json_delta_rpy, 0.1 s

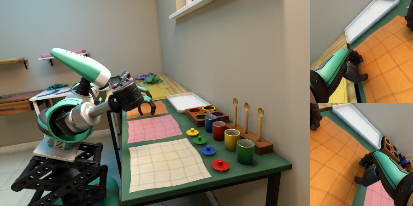R 494 15 795, 0 0 -100, 100 -4 0, 45, tips 15 17 124, 21 76 125, 4 76 125, -12 77 122, -27 80 109. L 510 216 797, 1 0 -100, -100 4 -1, 45, tips 15 -17 125, 21 -76 125, 4 -77 125, -12 -77 122, -28 -80 109. Base. Camera 376 -1005 1189, 16 94 -31, 97 -20 -11

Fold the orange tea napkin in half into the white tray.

{"right": {"position": {"x": -0.4, "y": -0.1, "z": -0.6}}, "left": {"position": {"x": 0.0, "y": 0.0, "z": -1.2}, "grip": 0.46}}
